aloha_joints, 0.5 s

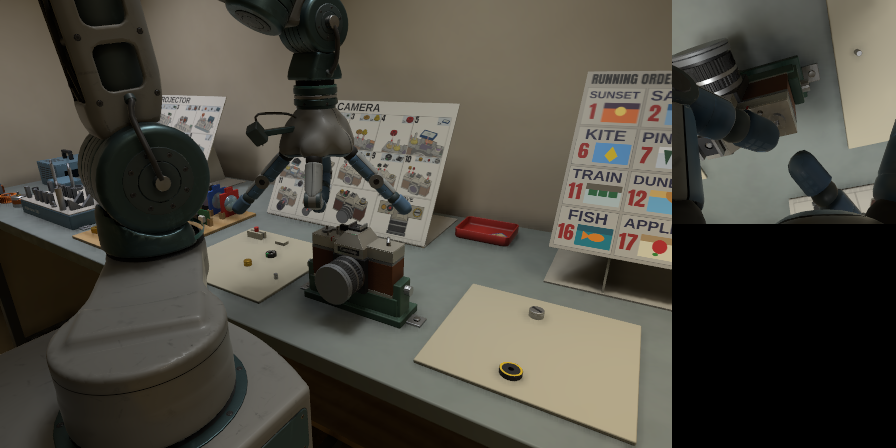R joints -53 69 -15 134 0 60 -47, 389 69 135, 1 0 -100, 86 51 1, 17, tips 0 -18 128, 123 0 139, 0 18 128, -123 0 139. Torso joints 532. Base. Camera -90 -313 350, 75 56 -35, 59 -81 -3
[-0.924, 1.196, -0.256, 2.341, -0.001, 1.049, -0.812, 0.10, 0.000, -0.018, 0.128, 0.123, 0.000, 0.139, 0.000, 0.018, 0.128, -0.123, 0.000, 0.139, 0.532, 0.000, 0.000, 0.000]

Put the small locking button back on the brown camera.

[-1.018, 1.067, -0.219, 2.374, 0.005, 0.984, -0.926, 0.04, 0.000, -0.014, 0.124, 0.122, 0.000, 0.140, 0.000, 0.011, 0.123, -0.121, 0.000, 0.141, 0.532, 0.000, 0.000, 0.000]
